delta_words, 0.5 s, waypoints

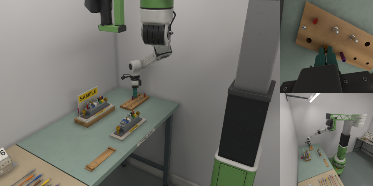R -40 772 1608, 0 100 0, 4 0 -100, 8. Base. Camera 1614, 0 43 90, 100 1 0

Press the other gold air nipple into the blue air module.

R left 1 up 43 near 6 close 8 B500500500
